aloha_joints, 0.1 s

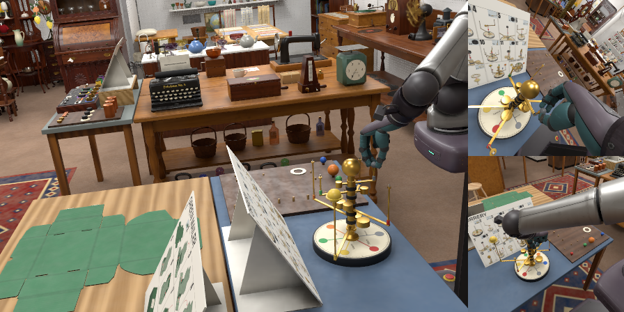R joints -84 33 -40 92 -16 74 112, 398 294 239, 0 0 -100, 51 -86 0, 8, tips 15 35 124, 24 59 125, 6 57 125, -10 40 61, -21 39 55. Torso joints 668. Base. Camera 773 1422 736, -1 -93 -36, -99 5 -9
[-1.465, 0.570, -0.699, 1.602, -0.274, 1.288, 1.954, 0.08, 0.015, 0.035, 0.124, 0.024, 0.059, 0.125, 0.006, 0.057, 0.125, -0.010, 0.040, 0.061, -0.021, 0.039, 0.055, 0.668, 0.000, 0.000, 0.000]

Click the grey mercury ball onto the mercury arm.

[-1.466, 0.566, -0.701, 1.602, -0.276, 1.290, 1.952, 0.00, 0.016, 0.043, 0.122, 0.023, 0.055, 0.124, 0.006, 0.054, 0.123, -0.010, 0.040, 0.060, -0.021, 0.039, 0.054, 0.668, 0.000, 0.000, -0.001]
